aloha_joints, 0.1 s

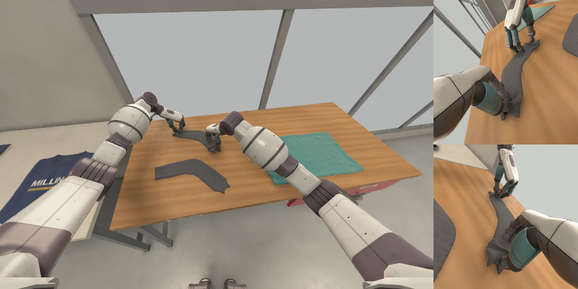R joints 55 24 -50 96 36 -68 14, 722 19 867, 0 0 -100, 81 58 0, 49, tips 21 23 154, 30 92 154, 6 93 154. L joints 64 26 -31 57 74 -79 -67, 837 248 861, 1 0 -100, -28 96 -1, 0, tips 20 -48 154, 31 -64 155, 6 -63 154. Torso joints 527. Base. Head 0 49. Camera 156 0 1500, 66 0 -75, 0 -100 0
[1.116, 0.459, -0.533, 1.000, 1.283, -1.386, -1.176, 0.00, 0.020, -0.048, 0.154, 0.031, -0.064, 0.155, 0.006, -0.063, 0.154, 0.961, 0.412, -0.865, 1.672, 0.632, -1.193, 0.248, 0.41, 0.021, 0.023, 0.154, 0.030, 0.092, 0.154, 0.006, 0.093, 0.154, 0.527, 0.000, 0.000, 0.000, 0.000, 0.849]

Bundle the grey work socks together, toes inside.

[1.117, 0.456, -0.534, 0.990, 1.284, -1.383, -1.182, 0.00, 0.027, -0.090, 0.134, 0.028, -0.038, 0.142, 0.007, -0.051, 0.147, 0.958, 0.411, -0.866, 1.665, 0.630, -1.186, 0.245, 0.41, 0.021, 0.023, 0.154, 0.030, 0.093, 0.155, 0.006, 0.093, 0.154, 0.527, 0.000, 0.000, 0.000, 0.001, 0.849]
